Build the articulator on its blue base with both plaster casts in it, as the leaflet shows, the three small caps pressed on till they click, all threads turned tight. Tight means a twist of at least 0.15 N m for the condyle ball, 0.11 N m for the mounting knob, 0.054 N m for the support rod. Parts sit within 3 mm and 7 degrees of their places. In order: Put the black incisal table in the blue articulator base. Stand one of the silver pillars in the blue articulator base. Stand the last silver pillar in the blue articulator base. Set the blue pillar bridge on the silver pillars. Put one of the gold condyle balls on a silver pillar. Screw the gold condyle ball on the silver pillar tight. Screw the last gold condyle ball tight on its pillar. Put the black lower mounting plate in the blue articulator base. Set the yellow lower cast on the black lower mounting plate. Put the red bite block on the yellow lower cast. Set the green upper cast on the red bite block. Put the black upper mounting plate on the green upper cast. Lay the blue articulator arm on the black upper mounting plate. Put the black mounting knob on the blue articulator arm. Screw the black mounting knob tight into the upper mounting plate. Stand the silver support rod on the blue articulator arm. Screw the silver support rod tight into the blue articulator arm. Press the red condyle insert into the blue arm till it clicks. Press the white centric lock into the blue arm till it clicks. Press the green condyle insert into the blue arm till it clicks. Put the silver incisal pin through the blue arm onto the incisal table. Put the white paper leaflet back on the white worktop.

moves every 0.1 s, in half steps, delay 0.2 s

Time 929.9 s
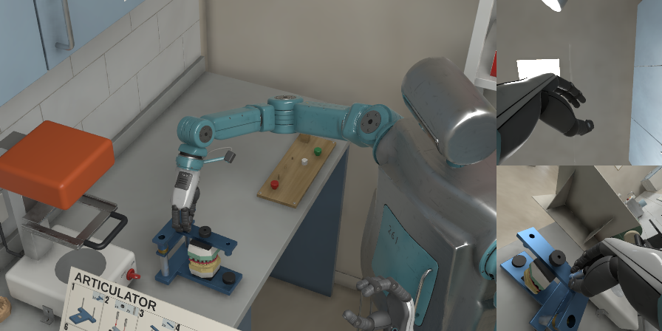C538 R464787558500600502449501414009t514534624i523558625m507559624e526751627 L543716436419447473455584471036t515479624i524428626m506428625e626805453

R501500497498596501500
R499500498500596500500
R499500498500590500500
R499500498500556500500
R500498500500522500500
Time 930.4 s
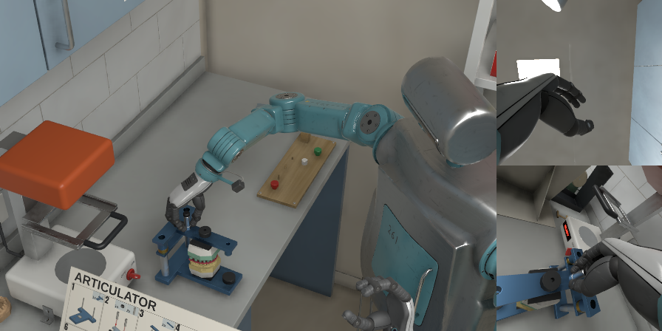C538 R464786558500600501401500485009t514534624i523558624m507559624e523756622 L543716436419447473455584471036t515479624i524428626m506428625e626805453

Rt504509498m499496499
hold
Rt503506498i500498499m500497499
Rt500502499i500499499m501499499
R499500498500498500500t499499500i500501500m501501500
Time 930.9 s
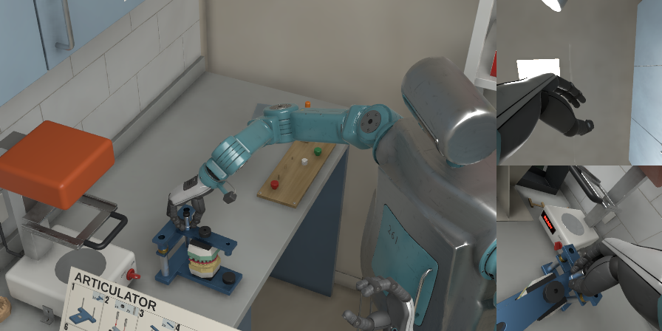C538 R464786558499600500400499503009t514535624i523558625m506558625e522757620 L543716436419447473455584471036t515479624i524428626m506428625e626805453

R499498498500492500500t499499500m500502500
R500496500500486500500t500499500i500502500m500502500
R500496500500476500500t500498500i500503500m500503500
R500496500499464498500
R501498502501438497500t500498500m500502500
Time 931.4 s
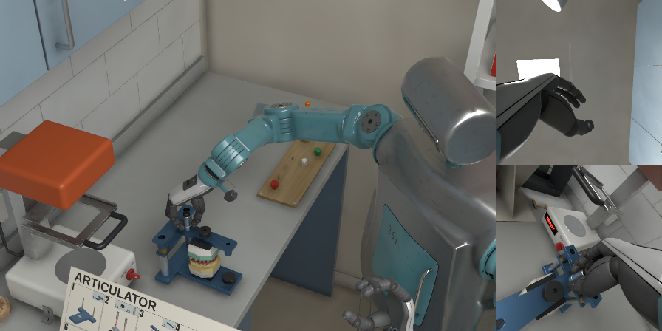C538 R464786558499600500400499495014t514532624i523560624m507561625e523756622 L543716436419447473455584471036t515479624i524428626m506428625e626805453

R501498502500412500500t501498500i500502501m500502500
R499498503498402501500
R498498501499400498500t501499500
R497500499499400498500i500501500
R497500499498400501500
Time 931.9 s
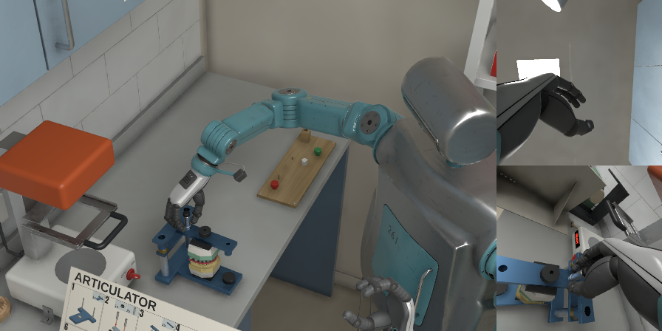C538 R464785558500600501427501431020t514529624i523564625m507564625e527750628 L544716436419447473455584471036t515479624i524428626m506428625e626805453

R500500500498398501500
R500500500500402500500
R501502497500424500500
R501502497500450500500
R501504502502472499500
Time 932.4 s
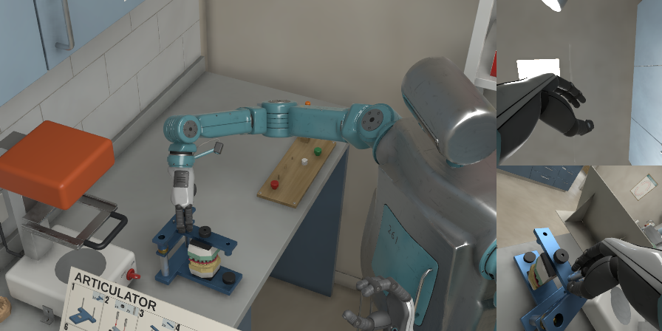C538 R464785558500600499509500400020t514529624i523564625m507564625e517754615 L543716436419447473455584471036t515479624i524428626m506428625e626805453

R501504502502486499500
R500504500
hold
hold
hold
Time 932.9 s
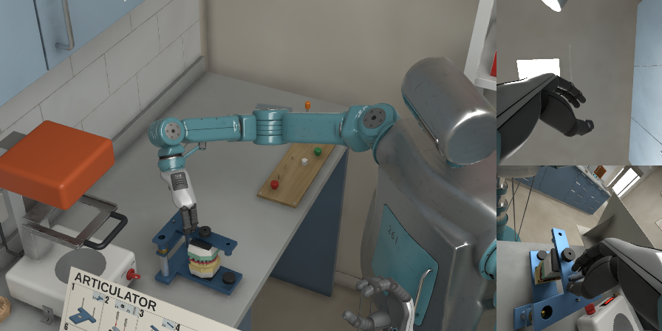C538 R464786558500600500528500404020t514529624i523565625m507564625e514754611 L543716436419447473455584471036t515479624i524428626m506428625e626805453

Rt501505500i500495500m500496500
R498500501501500502500
R498502501i500495500m500496500
Rt500499500i500495500m500496500
Rt500501500i500499500m499500500
R500500500500502500500t501506498i500498499m499499499
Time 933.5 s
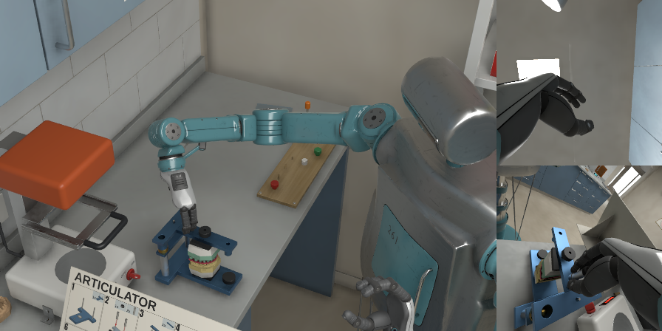C538 R464786558499600500528500404012t515532624i524559626m507560625e514754611 L543716436419447473455584471036t515479624i524428626m506428625e626805453

Rt501513496i499496498m499497498
R500500500500504500500t501515496i499494498m500495498
R499500498500508500500t501513496
R499500498500516500500t502510497m500497499
R500500500500528500500t502508497
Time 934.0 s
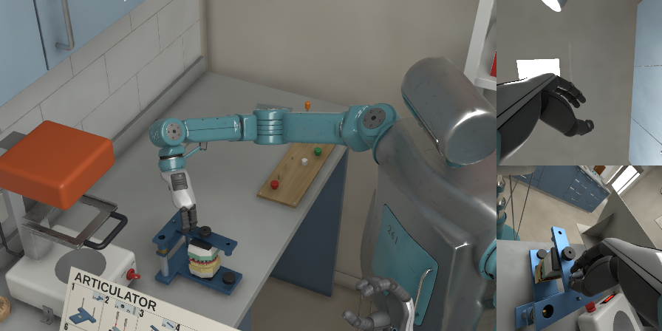C538 R464786558500600500524500403009t515535624i524559625m506558624e515754612 L543716436419447473455584471036t515479624i524428626m506428625e626805453

R500500500500538500500t502510497
R502500499500540500500t502509497m500498499
R500500500500540500500t502508498i499495499m500499500
R500500500500540500500
R500500500498542501500i499495498
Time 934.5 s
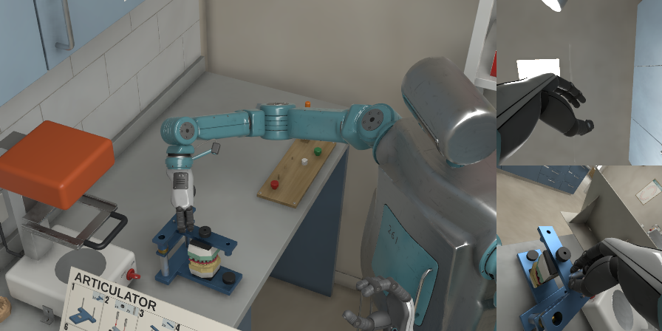C538 R464786558500600501492501400009t514534624i524559625m506558624e520754619 L543716436419447473455584471036t515479624i524428626m506428625e626805453

R500500500498542501500t503510498i499494498m500497499
R500500500500542500500
R500500500500540500500
R500500500500540500500
R500500500500542500500
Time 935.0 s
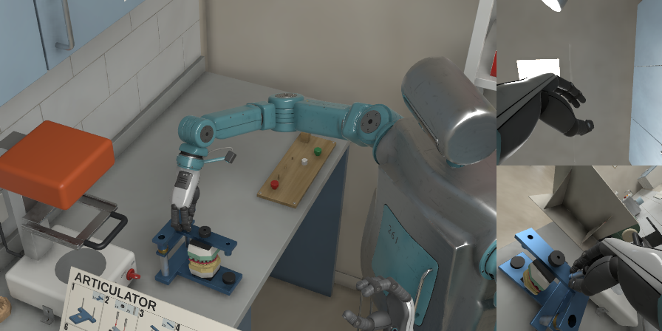C538 R464786558500600501455500411008t514535624i524557625m506558625e525752626 L543716436419447473455584471036t515479624i524428626m506428625e626805453

R500500500500542500500
R500500500500542500500
R500500500498538501500t505509497m500495498
R500500500498524501500
Rt506510497
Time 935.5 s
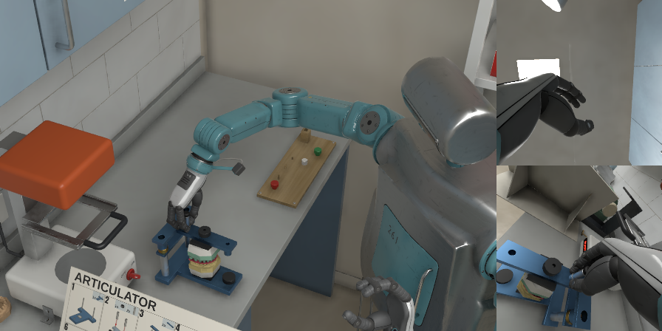C538 R464786558500600500425500434007t513535624i524557625m506559625e528751629 L543716436419447473455584471036t515479624i524428626m506428625e626805453

Rt507512496i498495498m500494497
Rt507513496i498494498
Rt505510497i499496498m500495498
Rt501503499i500498499m500498499
Rt500499500i500501500m500501500
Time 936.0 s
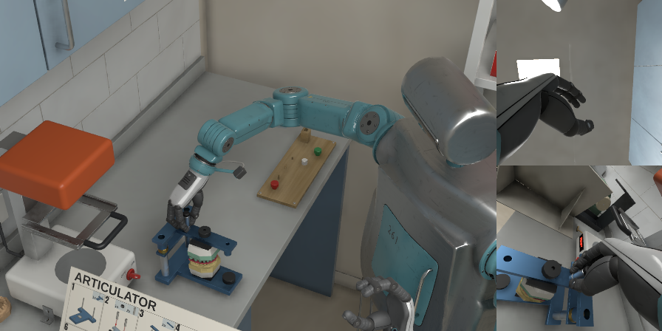C538 R464786558500600500423500437008t513535624i525557625m507559625e528751629 L543716436419447473455584471036t515479624i524428626m506428625e626805453

R500500500502500499500t500499500m500501500
R500500500502498499500t500498500i500502500m500502500
R500498500500494500500t500498500i500503500m500503500
R500496500500488500500t501496500i500506500m500505500
R498496501500476500500
R500496500500462500500t502497500m500502500
R500498500500438500500i499501500
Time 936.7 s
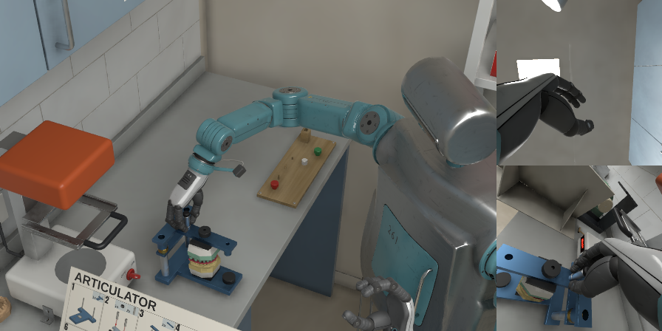C538 R464786558500600501427500431017t513531624i524562625m507564625e527751628 L543716436419447473455584471036t515479624i524428626m506428625e626805453

R498500501500412500500
R498500501499398498500
R497500499500398500500
R499500498500418500500
R502502499502446499500
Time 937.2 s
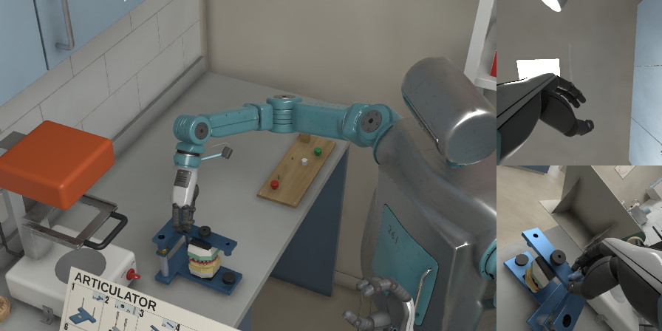C538 R464785558500600500490500400021t515529624i524564625m507565625e519754618 L543716436419447473455584471036t515479624i524428626m506428625e626805453

R500504500503470501500
R500506500503484501500
hold
hold
hold
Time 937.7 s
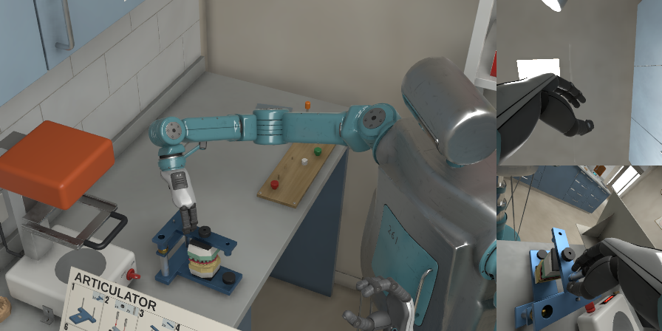C538 R464786558500600500528501404021t515529624i524564625m507565625e514754611 L543716436419447473455584471036t515479624i524428626m506428625e626805453

R498500501t501504500i500496500m500496500
R498502501499502498500
Rt500504500i500496500m500496500
Rt500503500i500496500m500496500
R499500498t500503500i500496500m500496500
R499500498498502501500t500499500i500499500m499500500
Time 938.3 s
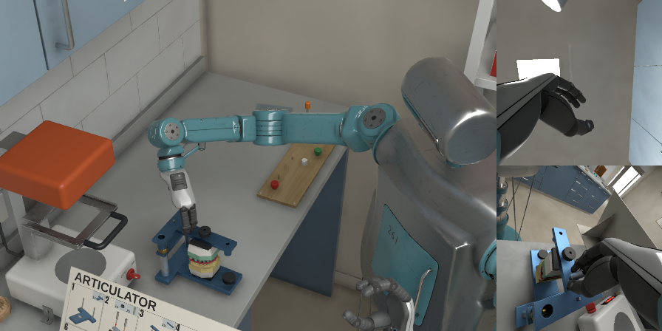C538 R464786558500600500527500404013t515533624i524560625m507561625e514754611 L543716436419447473455584471036t515479624i524428626m506428625e626805453

Rt500505498i500498499m499499499
R500500500500502500500t501511496i499496498m500497498
R500500500500508500500t501510497i499497498
R500500500500518500500t500506498i499497499m500498499
R500500500500528500500t500507498i499496499
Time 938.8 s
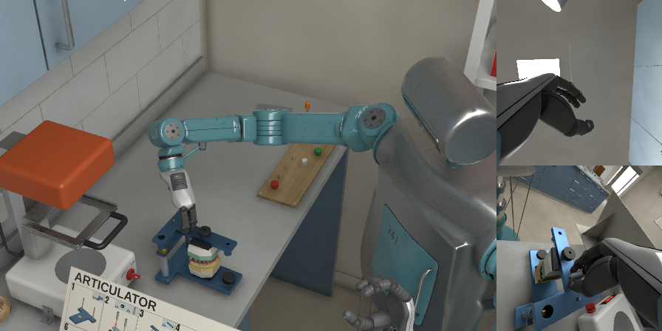C538 R464786558500600500525500403009t515534623i524559625m506558624e515754612 L543716436419447473455584471036t515479624i524428626m506428625e626805453

R500500500500536500500t501507498
R500500500500540500500t502508498m500497499e525492537
R500500500500542500500i499496499
R500500500500542500500
R500500500500542500500t504508498
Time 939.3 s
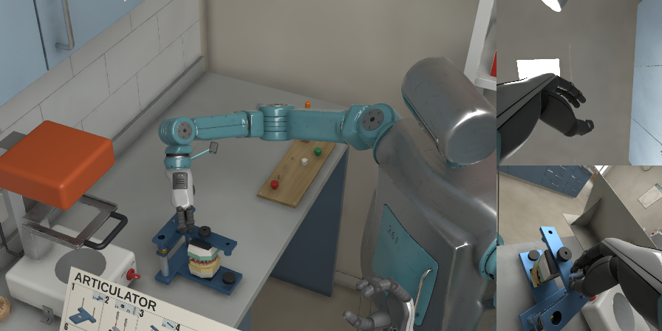C538 R464787558500600500495500400008t514535623i524558625m506558624e520753620 L543716436419447473455584471036t515479624i524428626m506428625e626805453

R498500501500540500500t505509498
R500500500500540500500t506510497i499495498m499495498
R502500499498542501500t505507498i499496498m500497499
R502500499498542501500t506507498i499495498
R502500499500542500500t506508498
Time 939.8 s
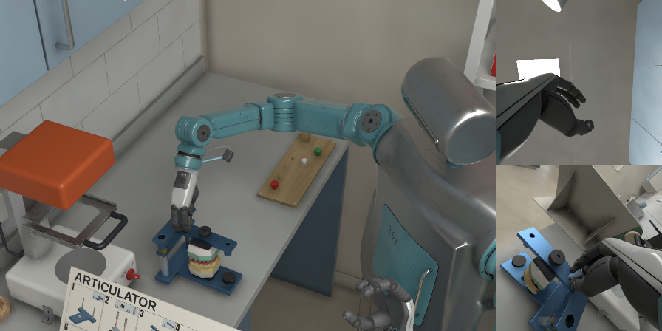C538 R464787558500600500458500409007t513535623i524559625m506557624e525751626 L543716436419447473455584471036t515479624i524428626m506428625e626805453

R502500499500542500500t507509497i499494498
R502500499500540500500t507511497m499497499
R500500500500538500500t506512496i498494498m499496498
R498500501500524500500
R498500501500510500500
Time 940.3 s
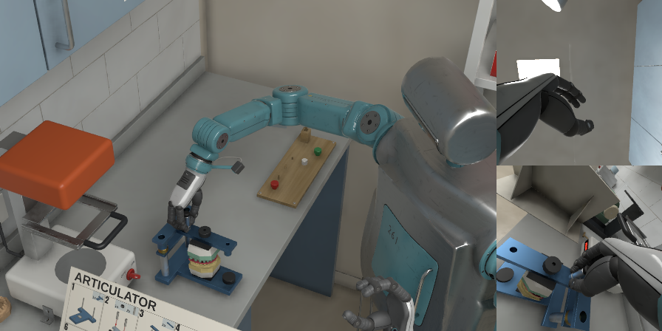C538 R464786558500600500427500431007t514535623i524558625m506558624e528750629 L543716436419447473455584471036t515479624i524428626m506428625e626805453

hold
hold
Rt504508498i499495499m500497499
Rt501503499i500498499m500499499
R498500501500498500500t500499500i500501500m500501500
Rt500499500i500502500m500501500
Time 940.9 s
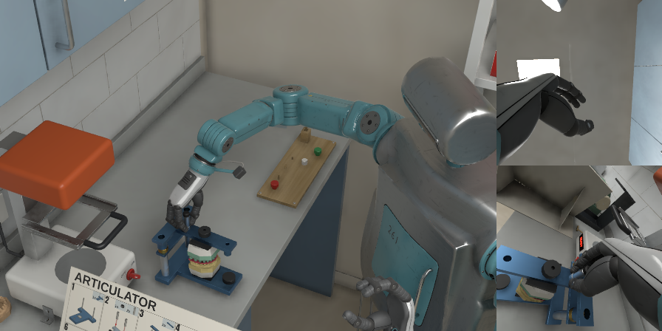C538 R464786558500600500422500437008t514535624i524558625m506558624e528750629 L543716436419447473455584471036t515479624i524428626m506428625e626805453

R500498500500494500500t501498500i500502500m500502500
R500496500500488500500t501498500i500502500m500503500
R500494500500476500500t500498500i499502500
R500494500500462500500t500499500
R500498500500438500500t500499500i500502500m500502500
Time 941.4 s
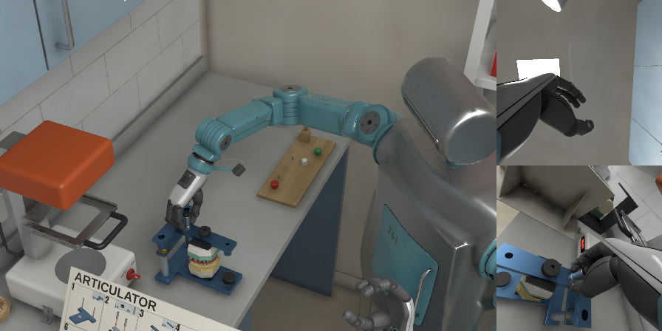C538 R464786558500600500429500429015t514532624i524562625m506561624e528749629 L543716436419447473455584471036t515479624i524428626m506428625e626805453

R498500501501414497500t500498500
R498500501500398500500i501502500m501502501
R499500498498396501500t501498501
R499502498500418500500m500501501
R499502498502446499500m500501500
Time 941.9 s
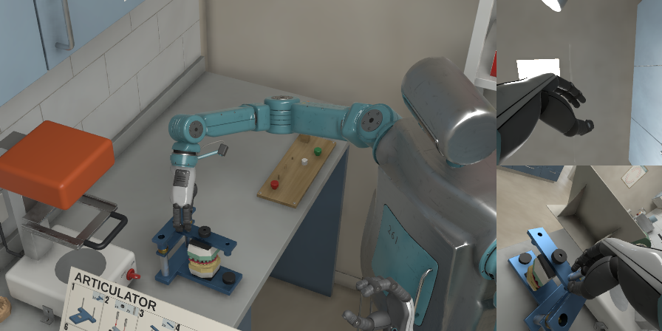C538 R464785558500600499500499400019t515530624i524564625m506564625e519753618 L543716436419447473455584471036t515479624i524428626m506428625e626805453

R500504500502470499500
R500504500501484502500
hold
R500502500
hold
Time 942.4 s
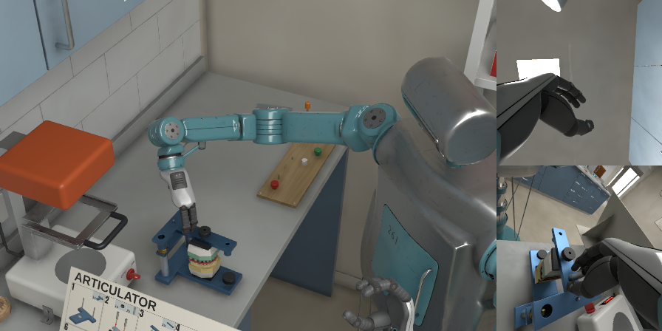C538 R463786558500600500528500404021t515529625i524565625m506565625e514753611 L543716436419447473455584471036t515479624i524428626m506428625e626805453

hold
Rt500503500i500499500m500498500
R502502499t500506500i500496500m500495500
R502502499502502499500
Rt500505500i500496500m500495500
Rt500500499i500496500m500496500
R499502498t500502499i500498500m500499500
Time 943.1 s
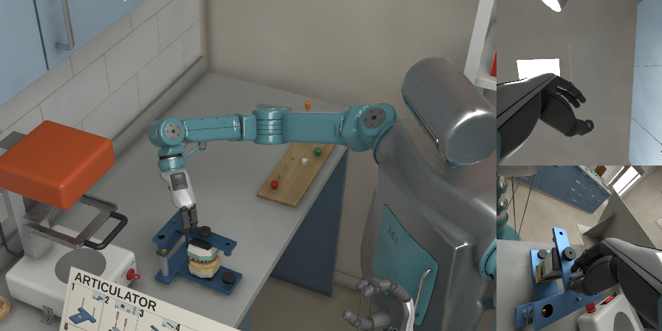C538 R464786558500600501527501404012t515533625i524561625m506560625e514753611 L543716436419447473455584471036t515479624i524428626m506428625e626805453

R499502498499502498500t500507498m500498499
R500500500500504500500t501514497i499497499m500496498
R500500500500508500500t501517495i498495498m499494497
R500500500500516500500t501513496i499496498m499495497
R502500499498528501500t500509497m500496498
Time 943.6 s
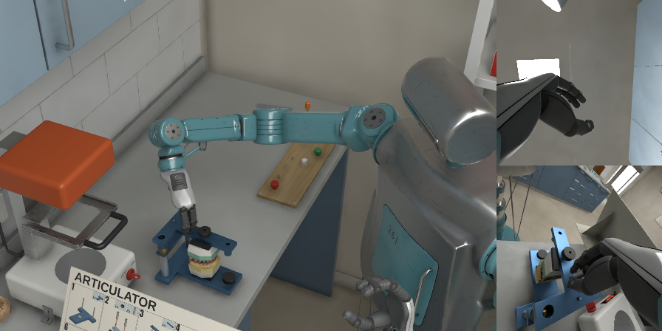C538 R464786558500600501524500403008t515536624i524559625m506559625e515754612 L543716436419447473455584471036t515479624i524428626m506428625e626805453

R499500498498536501500t501510496
R500500500500540500500t502509497i499497499m500497499
R500500500500542500500
R500500500500542500500
R500500500500542500500
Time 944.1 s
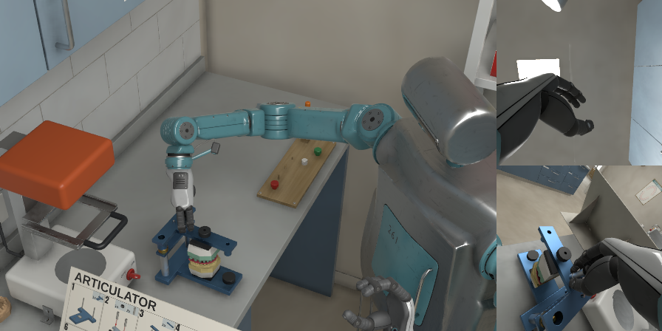C538 R464787558500600500491500400008t513536624i524559625m506559625e520754620 L543716436419447473455584471036t515479624i524428626m506428625e626805453

R499500498500542500500t505510497m500495498
R500500500500540500500t506511497i499496499
R500500500498540501500t506512496m500494497
R500500500498542501500t506513496i498494498e517482523
R502500499500542500500m500496498
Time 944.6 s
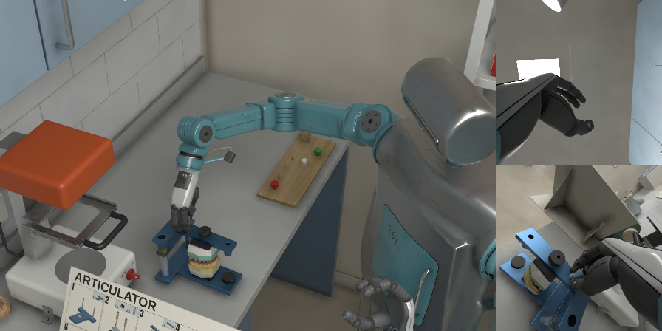C538 R464787558500600500455500411007t512536624i524559625m506557624e526752626 L543716436419447473455584471036t515479624i524428626m506428625e626805453

R502500499500542500500t507512496
R502500499500542500500
R502500499500538500500
R502500499500524500500t510512497i499493498
hold
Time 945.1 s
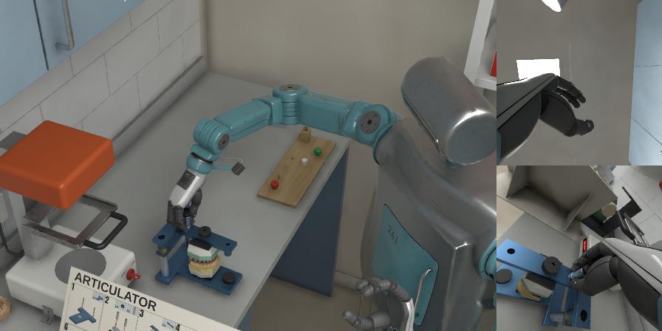C538 R464787558500600500425500434006t510537623i524559625m506557624e528749629 L543716436419447473455584471036t515479624i524428626m506428625e626805453

hold
Rt512513496i498493497
Rt509509497i498495498m500497499
R501500497t503503499i499498499m500499499
Rt500499500i500501500m500501500
Rt500499500m500501500
Rt501499500i500502500m500502500
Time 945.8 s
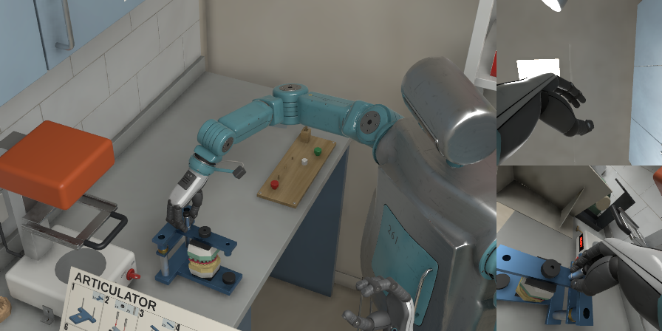C538 R464786558500600500422500437008t509536624i524560625m507558624e528749629 L543716436419447473455584471036t515479624i524428626m506428625e626805453

R500500500t501498500i500503500m500503500
Rt502494500i500506500m500506500
Rt504490500i500507500m500509500
Rt504493500i500504500m500506501
hold
R500498500t502499501
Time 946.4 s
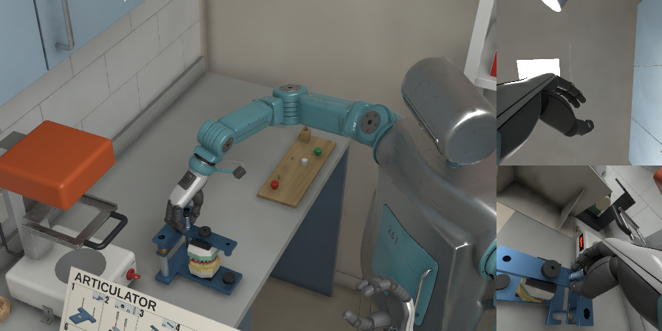C538 R464786558500600500422500437025t512527624i524567625m507567624e528749629 L543716436419447473455584471036t515479624i524428626m506428625e626805453

R500484500
R500466500i500501500
R500448500
R500434500
R500424500
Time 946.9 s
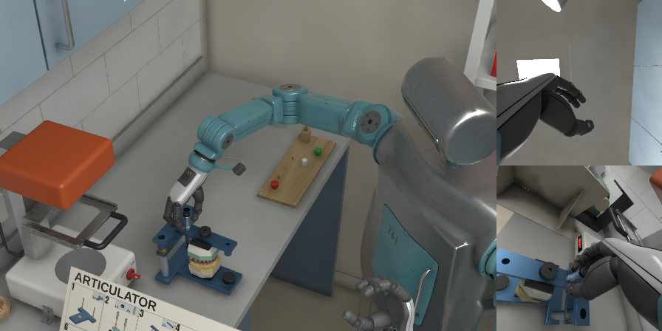C538 R464781558500600500422500437028t515525625i524568625m507568625e527748629 L543716436419447473455584471036t515479624i524428626m506428625e626805453

R500420500
R500428500
R500444500
R500470500
hold
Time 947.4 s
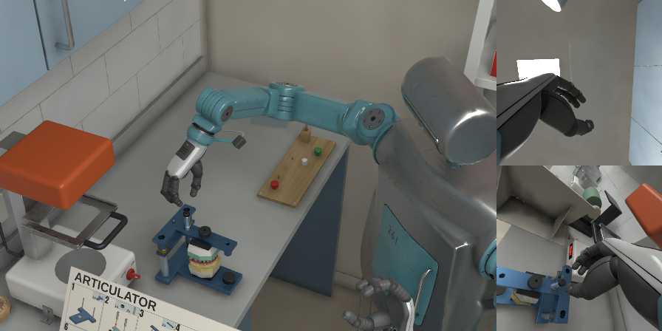C538 R464762558500600500422500437028t515525625i524569625m507568625e522744625 L543716436419447473455584471036t515479624i524428626m506428625e626805453

hold
R499500498
hold
R500500500
R500500500
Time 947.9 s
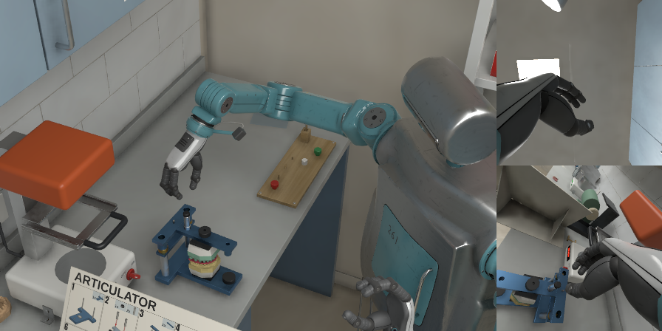C538 R464760558500600500422500437028t515525625i524569625m507568625e521744625 L543716436419447473455584471036t515479624i524428626m506428625e626805453

R503500496500498500500
R503498489498496501500e496510493
R503498485496492502500e498522492
R505498484496490505500e496526489
R506498483494490506500e498532488
R509498484492488507500e500540484
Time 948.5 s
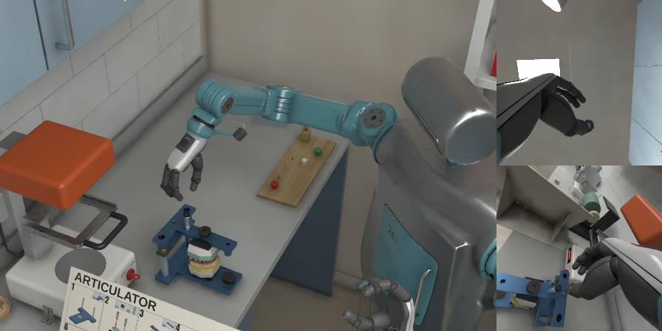C538 R465759556499600498425498434028t515525625i524569625m507568625e521747623 L543716436419447473455584471036t515479624i524428626m506428625e626805453

R508500486489488506500e504546482
R508502493488490507500e507554480
R508506502488494507500e513560479
R509510511488496507500e521564479
R508516523488500507500e528566480
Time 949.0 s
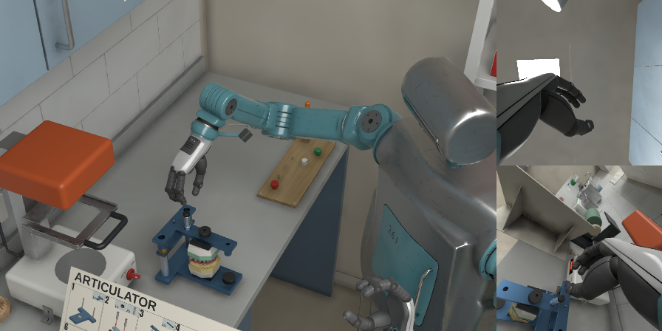C538 R467759552493599488432487428028t515525625i524569625m507568625e523761618 L543716436419447473455584471036t515479624i524428626m506428625e626805453

R510524538487504505500e538570481
R510532556488510502500e548570483
R514542570489514501500e558568484
R519552583491518500500e567564488
R528560596496522497500e574560489
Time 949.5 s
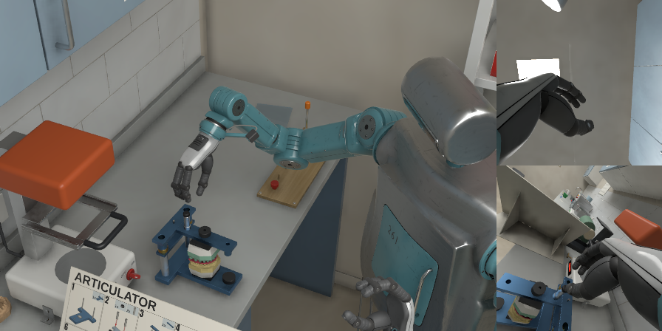C538 R469765562488596476430474433028t515525625i524569625m507568625e534780613 L543716436419447473455584471036t515479624i524428626m506428625e626805453

R538566607500526496500e581554490
R551570613503528494500e587546493
R564570616506530490500e590538494
R575568616509532488500e590528494
R583564614511532487500e588520495
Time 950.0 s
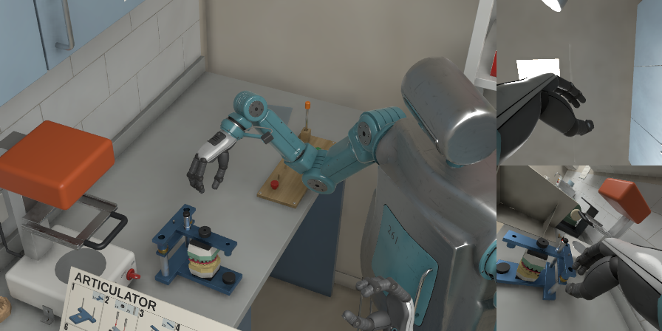C538 R479783590485596477416475452028t515525625i524569625m507568625e557794611 L543716436419447473455584471036t515479624i524428626m506428625e626805453

R590556606513528486500e584514495
R592546596515526485500e578506496
R590536585515524485500e571500495
R584528573513522486500e562498496
R573520558511518487500e553496496
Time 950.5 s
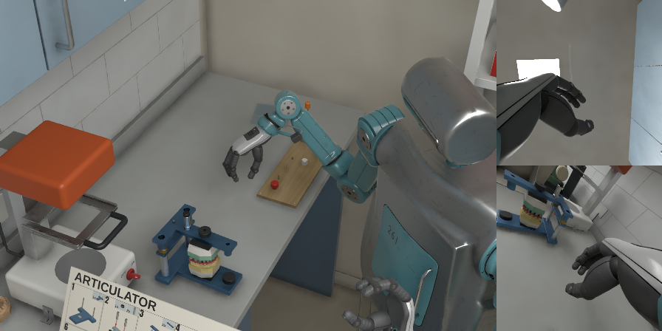C538 R502798620491599490404489475028t515525625i524569625m507568625e580797609 L543716436419447473455584471036t515479624i524428626m506428625e626805453

R559514545510514490500e540496498
R543508533508510493500
R527506520504506495500
R511502508
hold
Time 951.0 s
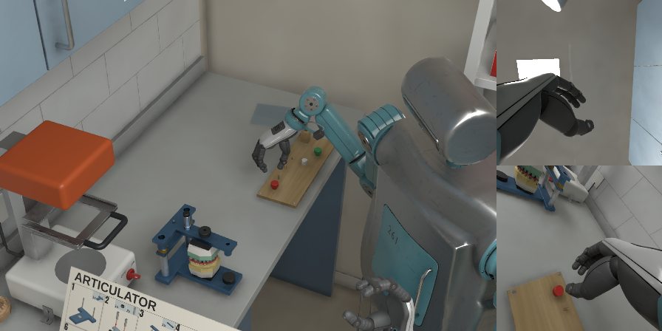C538 R519802634499600500401499488028t515525625i524569625m507568625e590796609 L543716436419447473455584471036t515479624i524428626m506428625e626805453

hold
hold
R499512498t500499499i500501500m500502500
R499522498t500497499i500503500m500503500
R500524500t500497500m500503500
R500518500
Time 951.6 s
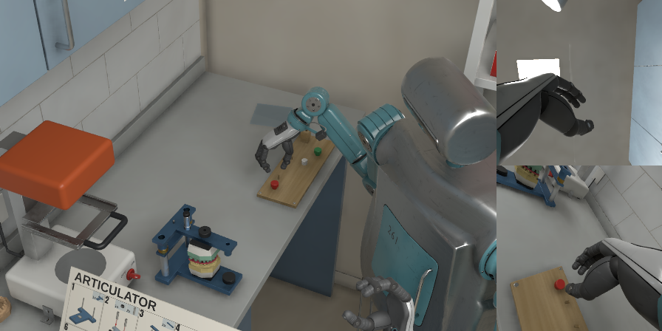C538 R519805634500600500401500488030t515524624i524570625m507570625e591797608 L543716436419447473455584471036t515479624i524428626m506428625e626805453

R500510500
R500504500
hold
hold
R503520501e514496497
R503540501e529494495
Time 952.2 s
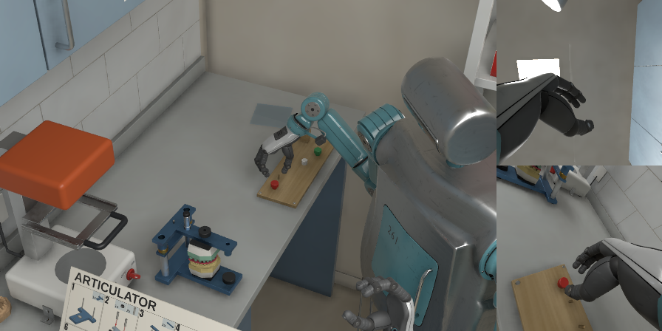C538 R519807634500600500401500488034t515522624i524572625m507571625e592797606 L543716436419447473455584471036t515479624i524428626m506428625e626805453

R503548501e525498488
R500542500
R500526500
hold
hold
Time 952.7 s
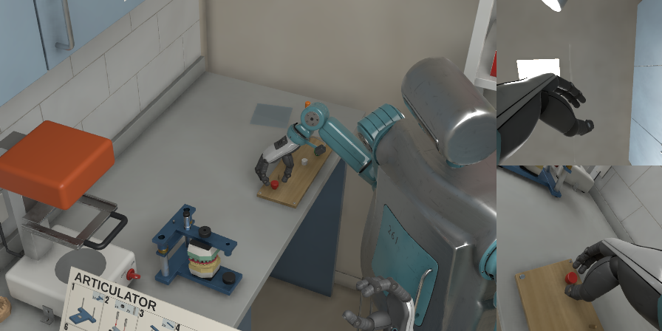C538 R520817635500600500401500488034t515522624i524572625m507571625e597797603 L543716436419447473455584471036t515479624i524428626m506428625e626805453

hold
Rt500507500i500495500m500495500
Rt500512500i500490500m500489500
R499500503t500513500i500489500m500488500
Rt500505500i499490500m500495500
Rt500501499i499500500m500499499
